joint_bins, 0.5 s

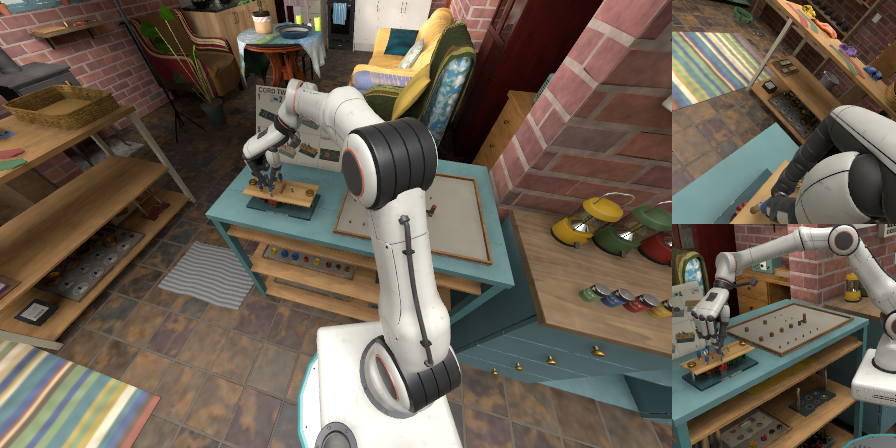R joints -17 28 78 19 77 -106, 630 321 137, 0 4 -100, 6 100 4, 0, tips 22 56 177, 23 77 179, 9 63 95, -14 59 85, -30 57 77. Torso joints 434. Base. Head -6 51. Camera 17 150 645, 62 -6 -78, -10 -100 0

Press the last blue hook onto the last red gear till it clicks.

129 124 138 140 121 120 0 128 128 128 128 128 128 128 128 128 128 128 128 128 128 128 128 128 128 128 128 128
